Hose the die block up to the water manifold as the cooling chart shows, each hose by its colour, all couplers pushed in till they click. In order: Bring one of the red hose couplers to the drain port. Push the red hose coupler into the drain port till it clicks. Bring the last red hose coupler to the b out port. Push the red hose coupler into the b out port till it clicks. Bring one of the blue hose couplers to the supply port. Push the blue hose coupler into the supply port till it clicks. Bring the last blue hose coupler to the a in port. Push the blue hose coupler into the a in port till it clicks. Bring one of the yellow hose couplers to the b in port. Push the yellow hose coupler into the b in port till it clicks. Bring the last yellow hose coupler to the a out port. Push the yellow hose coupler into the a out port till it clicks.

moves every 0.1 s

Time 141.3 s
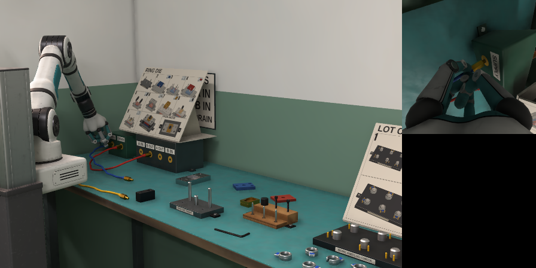C510 R390616858531591527584487447002t500495642i478507585m494502631r492514644l514506610e371509751

R500499501
R499498504
R501498505
R504497505
hold
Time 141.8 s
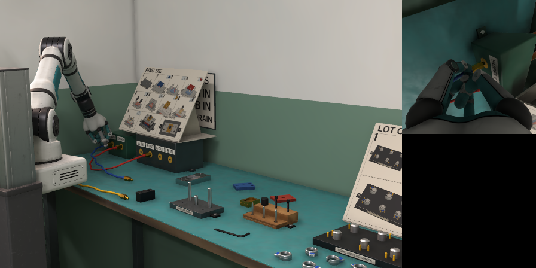C510 R390615859531592526584487447002t500496642i478507585m494502631r490514645l514506610e371511752

hold
hold
hold
R504498502
R505498503
R506498504
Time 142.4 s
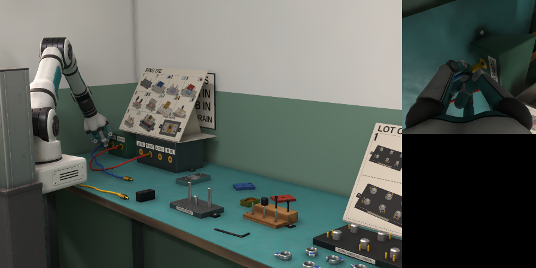C510 R391615860531592526584487447003t500495641i478507585m493502631r489513645l514506610e372511752

R507498504
R508498505
R509498505
hold
hold
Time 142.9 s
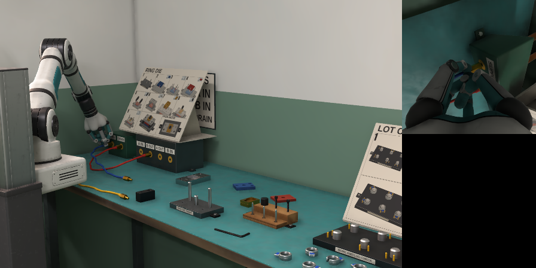C510 R391615860530592526584487447003t500496642i478507585m493502631r487512645l514506610e372512753

R509498504
R510498504
R510499504
R510499504
R510499505
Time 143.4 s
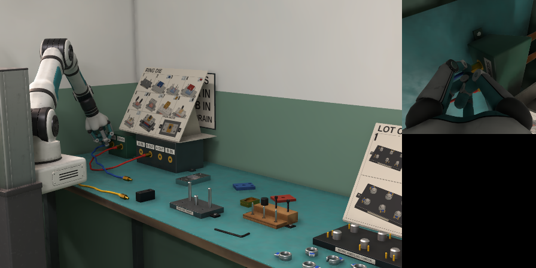C510 R392615861530592526584487447003t500495641i478507585m494501631r488512645l514506610e372512753

hold
hold
R505498501
R501498497
R498499495
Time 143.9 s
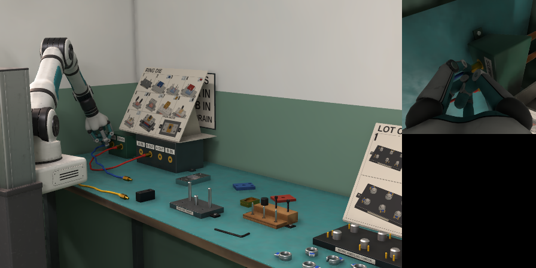C510 R392615860530592527584487447003t500495642i478507585m494501631r489512645l514506610e372511752

R497499494
hold
R498498496
hold
hold
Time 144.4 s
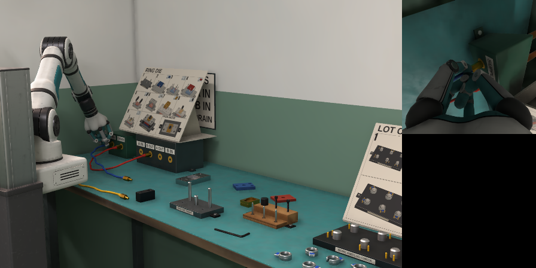C510 R391615860531591527584487447003t500496641i478507585m493502631r490514645l514506610e372510752

R499499496t500505493r500499497
Rt500486503r495506499
hold
Rt500486502r494506500
Rt500494500r495506502
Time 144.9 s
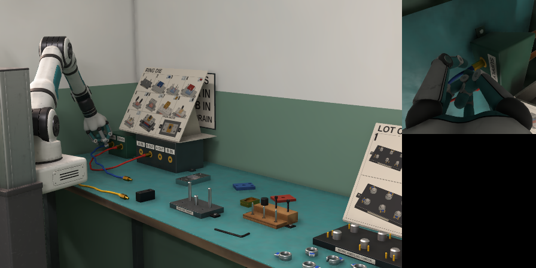C510 R391615859531591526584487447013t500483644i478507585m497499632r486519644l514506610e371510751

Rt500499500r498503502
Rt500502501r499501503
hold
Rt500500501r501499501
hold
hold
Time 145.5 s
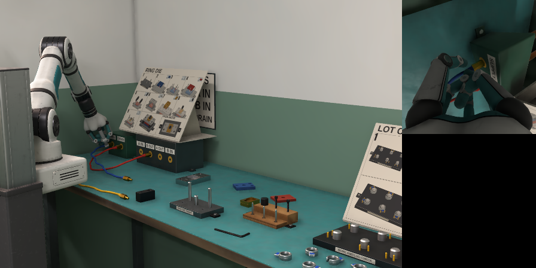C510 R391615859531591526584487447016t500482644i478507585m497499632r484521647l514506610e371510752

R498487496500501500500
R497475490500502500500
R500469476499506502500
R506471462498512503500
R513481452497517504500
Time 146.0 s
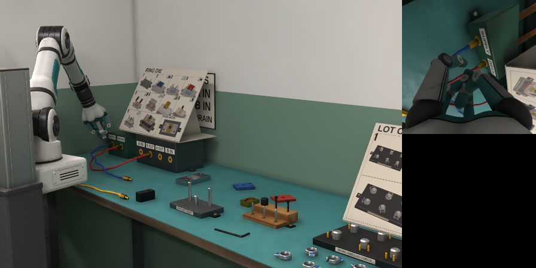C510 R392603847531593521577489437016t500482645i478507585m497499631r484521647l514506610e372501743

R517492446496521505500
R520498443495523506500
R520498442496523507500
R520499442497523507500
R520499442497523507500
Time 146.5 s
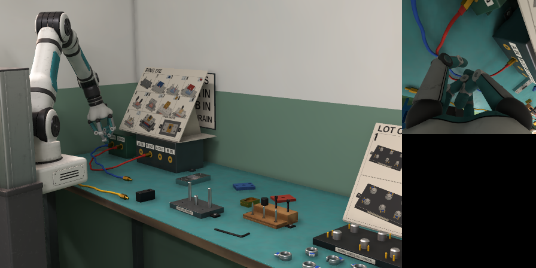C510 R402602817525597504546491412016t500482645i478507585m497499631r484521647l514506610e376490729

R521499442497523507500
R521499442498522507500
R520499442499522507500
R520499442500522507500
R520501442500522507500
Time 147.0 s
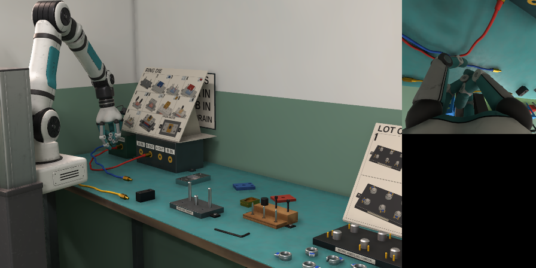C510 R413602786511599495508494401016t500482645i478507585m497499631r484521647l514506610e380482711

R520504443500521506500
R519511447500518505500
R517518452501515504500
R513520462501511503500
R509517473500507502500
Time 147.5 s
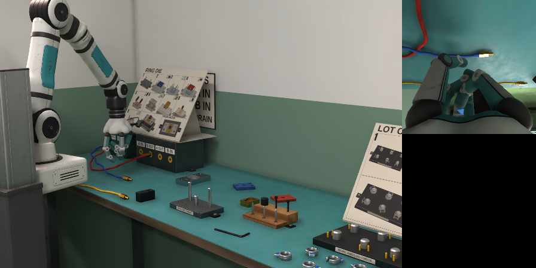C510 R422610762501600495480495402016t500482645i478507585m497499631r484521647l514506610e382479700

R505510486
hold
hold
hold
hold
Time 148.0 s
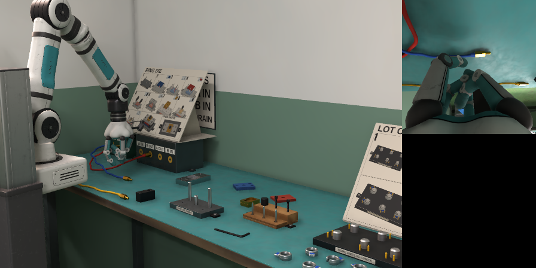C510 R422612760501600494479495402016t500482645i478507585m497499631r484521647l514506610e383479700

R506506496500503500500
R512514492501505500500
R515520490501506500500
R514521491500506500500
R509520493500504500500
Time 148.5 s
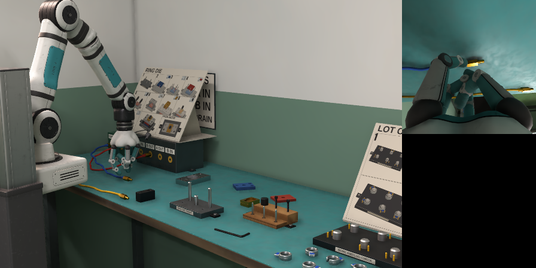C510 R428620757500600495471495404016t500482645i478507585m497499631r484521647l514506610e388481705

R505517496
R501509498
R500502499500500499500
hold
hold
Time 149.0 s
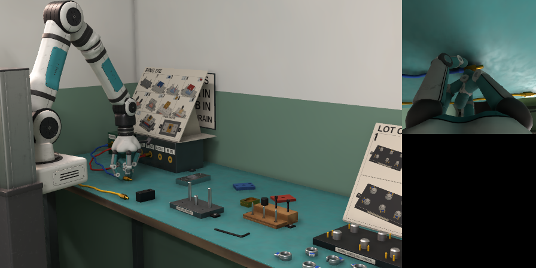C510 R429624756501600495470495405016t500482645i478507585m497499631r484521647l514506610e390483708

Rt500510500r505494500
Rr507491498
Rt500509500r508490496
Rt500503501r508488494
Rt500502500r508488493
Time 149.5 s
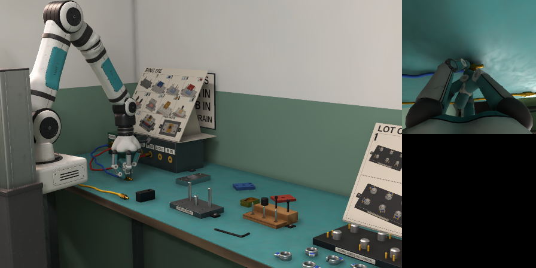C510 R429624756501600495470495405003t500490646i478507585m497499632r491513645l514506610e390483708

Rt500506496r508488492
Rt500509494r508487490
Rt500510493r508487490
Rt500512492
Rt500513492
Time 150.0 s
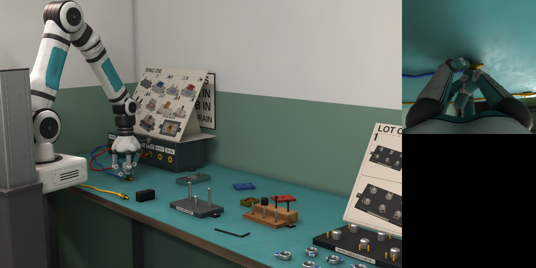C510 R429624756501600495470495405002t500490646i478507585m497499631r493511644l514506610e390483708

hold
hold
R500486499500494500500
R500473500500487500500
R497464506500480498500
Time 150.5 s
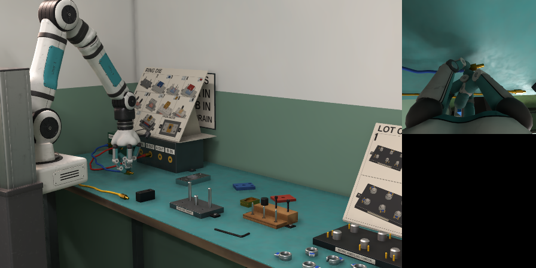C510 R429617756502600495482495402002t500490646i478507585m497499631r493511644l514506610e387481704

R494464514499475497500
R491474526499472494500
R488486535499471492500
R485494540500471491500
R485496542501472490500
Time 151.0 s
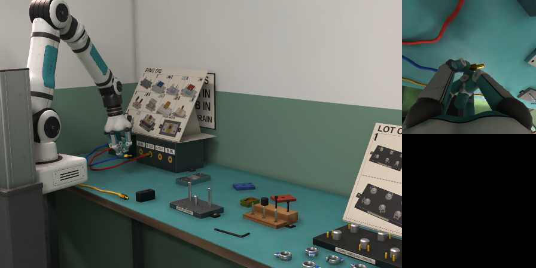C510 R423607774518598498533492406002t500491646i478507585m496499631r493512644l514506610e381480702

R486498544502472491500
R488499546503472491500
R492503549504475492500
R497507550505478494500
R505510549504482496500
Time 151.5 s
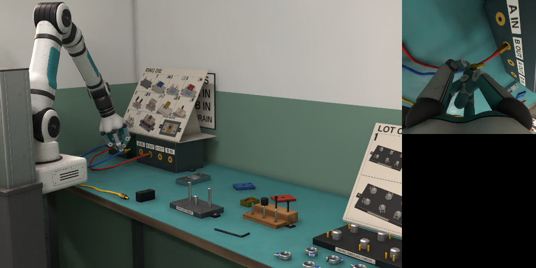C510 R419609798529595513568489428002t500491645i478507585m496499631r493512644l514506610e380483714

R511511545503487497500
R515510535503492498500
R516507522
R511503509
R504500502501500500500
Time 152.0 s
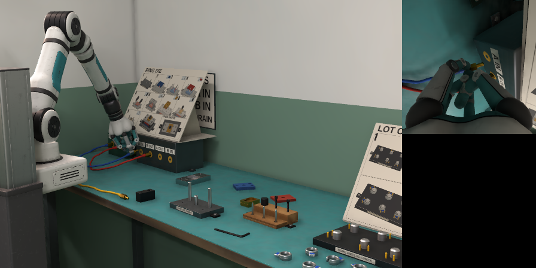C510 R425614815530593520577489437002t500491645i478507585m496499631r494512644l514506610e384490727

hold
hold
R502501501
R503504504
R503505505
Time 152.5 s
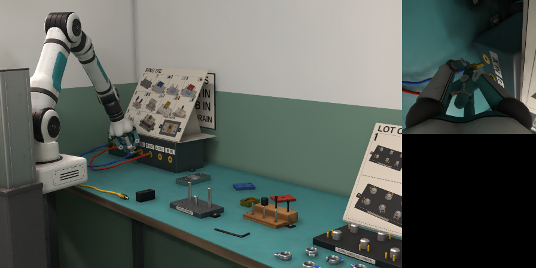C510 R425615816530593520577489437002t500491645i478507585m496499631r494512644l514506610e385491728

R503504505
R504501503
R504500502
R504499502
R503499502
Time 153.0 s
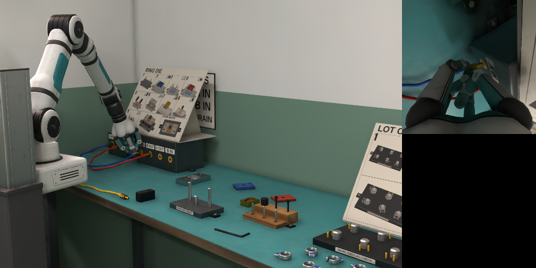C510 R427616818530593520577489437001t500491645i478507585m496499631r494512644l514506610e386492730

R502499501
hold
hold
hold
hold
R502496498502500498500
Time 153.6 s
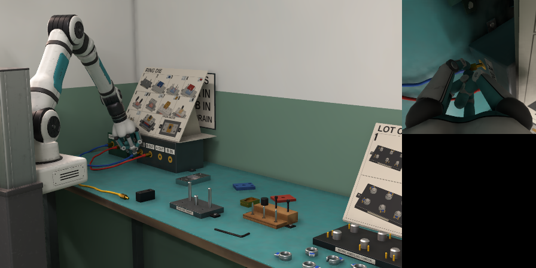C510 R428616819530593520577489437002t500491645i478507585m496499631r493512644l514506610e386493731

R503494496504500496500
R503493496504500495500
R504494498504500496500
R505496500502500497500
R505497501
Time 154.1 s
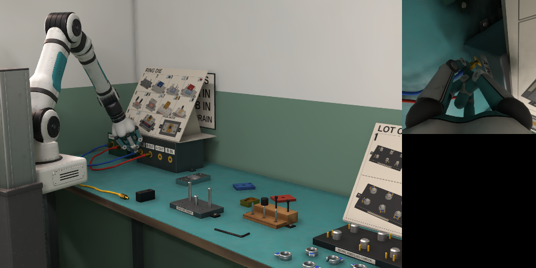C510 R429614818536590525577487437002t500491645i478507585m496499631r493512644l514506610e385491728

R505498503
R506499503t500503497
R505499502t500501498
R503498501501500500500t500501498
Rt500504497
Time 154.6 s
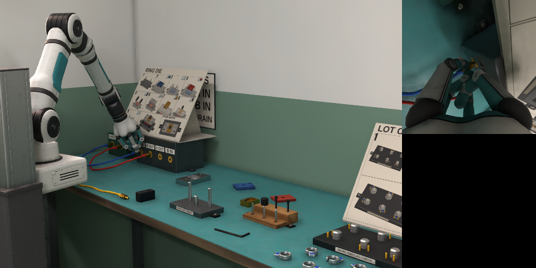C510 R431614819536590525577487437002t500488645i478507585m497499631r492509643l514506610e386491729

R501499500t500507495
Rt500494499r498503499
Rt500486502r496507500
Rt500486502r496507500
Rt500487501r496507500
Rt500496499r494508502
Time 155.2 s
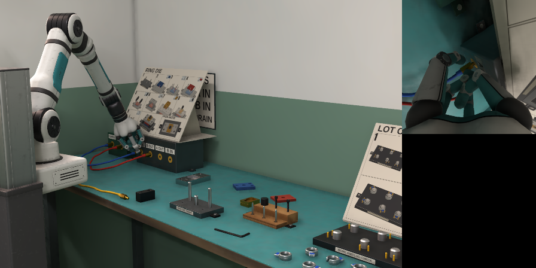C510 R431614819536590526576487437017t500474646i478507585m497499631r488516643l514506610e386491729

Rt500502497r496505502
Rt500505498
hold
Rt500504499r500500501
Rt500504499r501499501
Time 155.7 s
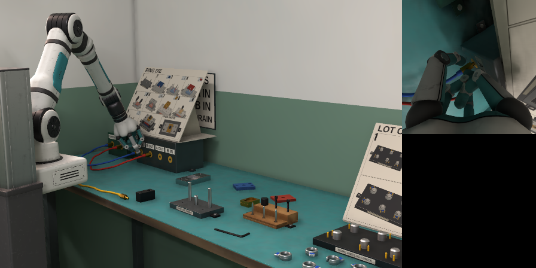C510 R431614819536590526577487437019t500477644i478507585m497499631r485521645l514506610e386491729

Rr501499501
Rr501499501
hold
Rt500499501
R496501496499497501500t500498502
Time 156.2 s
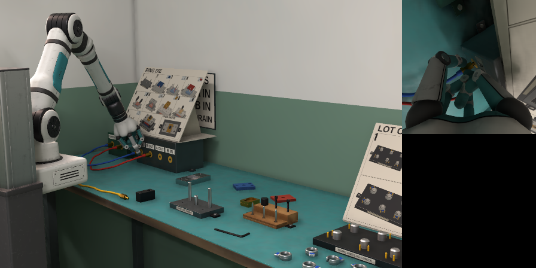C510 R430614819536590526577487437016t500480643i478507585m497499631r485520646l514506610e386491729

R492503493498494501500
R491503492498492501500
R492503493498493502500
R495501495499496501500
hold
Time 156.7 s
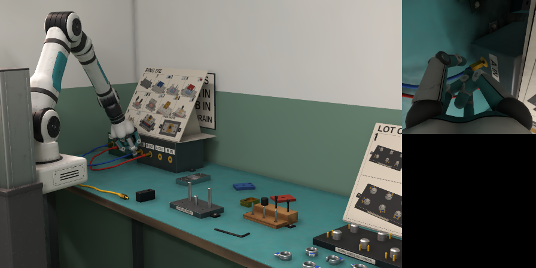C510 R427615816531591526583487446017t500478645i478507585m497499631r486520646l514506610e385490727

hold
hold
Rt500512501r505494500
Rt500520492r510487492
Rt500528478r510487492
Rt500527476r509487491
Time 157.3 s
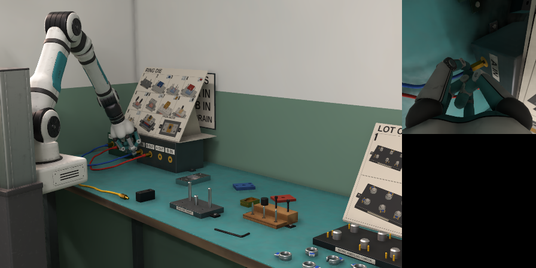C510 R427615816531591526583487446002t500491642i478507585m495499630r492512643l514506610e385490727

Rt500524480r508487490
Rt500523483
hold
Rr508485489
hold
hold
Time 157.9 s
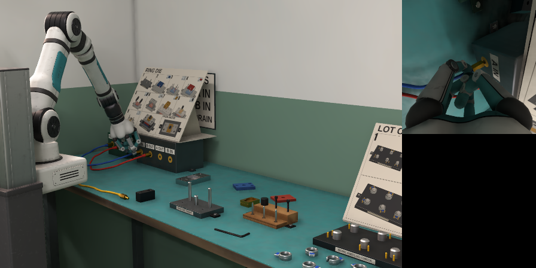C510 R426615816531591526583487446002t500496640i478507585m493502631r493514643l514506610e385490727

R501498501
R501497503
R502498505
R504498505
hold
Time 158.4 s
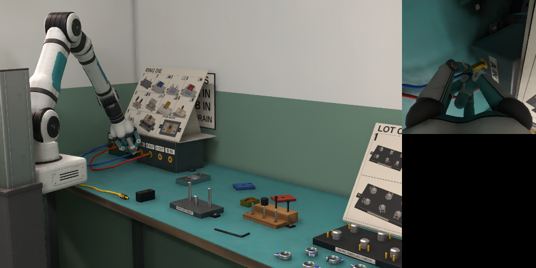C510 R426615817531592526583487446002t500497641i478507585m493503631r491514643l514506610e385491728

hold
R504499502501499500500
hold
hold
R505497503
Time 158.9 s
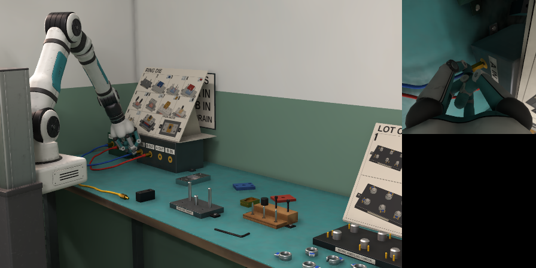C510 R426615817531592526584487447002t500496641i478507585m493502631r491513643l514506610e385491728

R507497503
R508497504
R509498505
R510498507
R509499506
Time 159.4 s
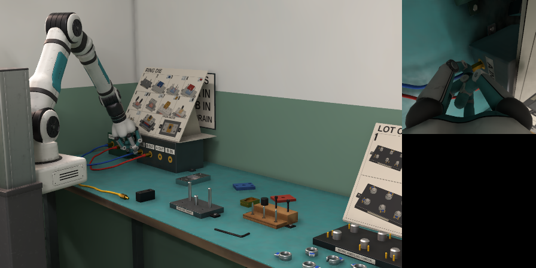C510 R427615818530592526584487447002t500496641i478507585m493502631r491513643l514506610e386491728

hold
hold
R504498502
R500498499
R497498496
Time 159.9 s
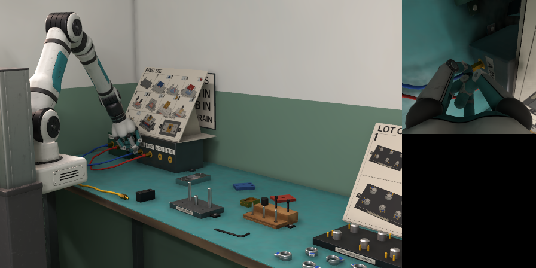C510 R427615818531591526584488447002t500497641i478507585m493503631r492514643l514506610e386491728

R495499494
hold
hold
Rr506483489
Rr505482489
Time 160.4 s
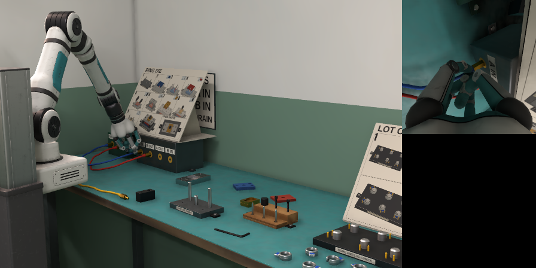C510 R427615817531591527584488447002t500497640i478507585m493503631r494515643l514506610e385490727

Rt500506492r498500498
Rt500487503r493504500
Rt500487503r491503499
Rt500487503r490505501
R500499499t500496499r493506503
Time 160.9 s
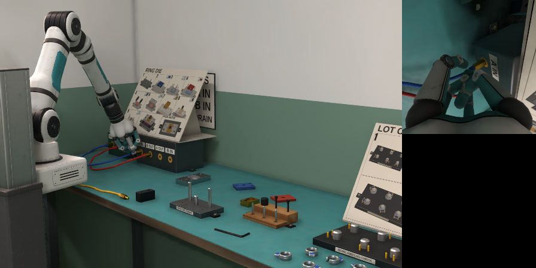C510 R426615817531591527584487447013t500483643i478507585m497499632r485518642l514506610e385490727

Rt500501497r498504504
Rt500504497
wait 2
Rt500501500
hold
Rt500500501
hold
R500497498t500499501
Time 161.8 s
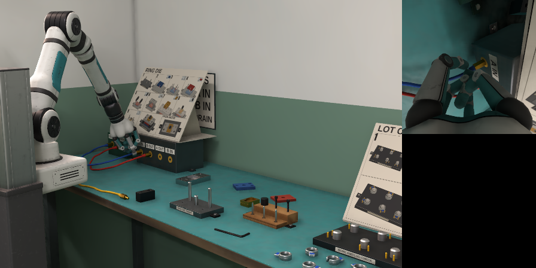C510 R426615817531591527584487447014t500486641i478507585m497499632r484522646l514506610e385490727

R498489496t500499501
R496479493499500501500t500498502
R490470488497501502500
R484466484495501503500t500498502
R476469479491501506500
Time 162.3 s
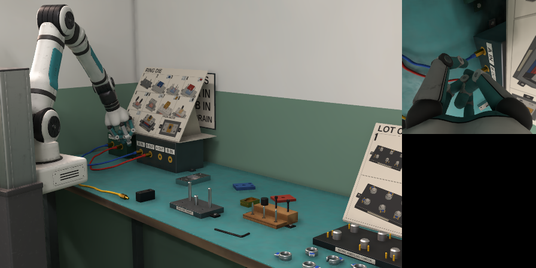C510 R422603812529593523583487446015t500484644i478507585m497499632r484522646l514506610e381485718

R472476475488502508500
R473483477488502508500t500499501
R479488481490502507500
R489493489494501504500
R496497496497500502500
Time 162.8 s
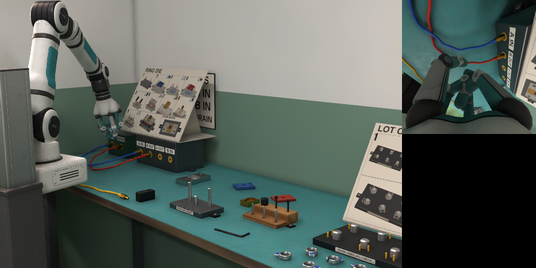C510 R410595802518598505583487446016t500482645i478507585m497499632r484522646l514506610e378482712

hold
hold
R501499498 B499500500
B491501500
B477504500
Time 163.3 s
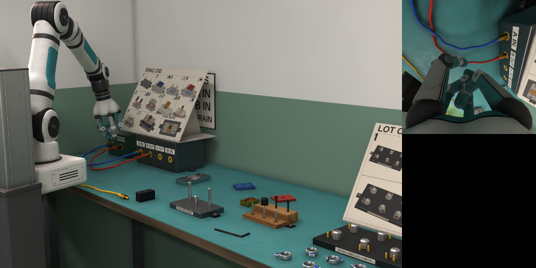C510 R408596800517598504584487447016t500482645i478507585m497499632r484522646l514506610e378482712

B462506500
B451508500
B446509500
B448509500
B456507500
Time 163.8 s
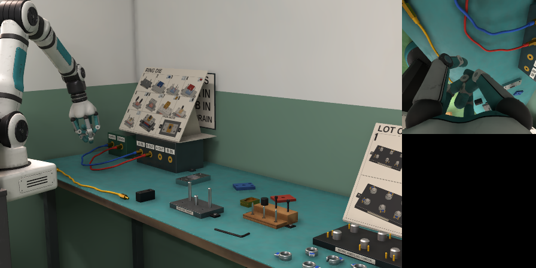C510 R388595781518598505584487447016t500482645i478507585m497499632r484522646l514506610e360482694

B469505500
B486502500
hold
hold
hold
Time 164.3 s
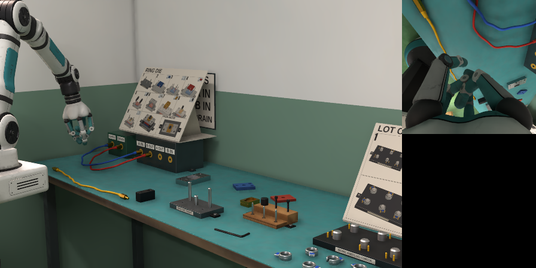C510 R385595778518598504584487446016t500482645i478507585m497499632r484522646l514506610e354483688

hold
hold
hold
hold
R506500488500506500500
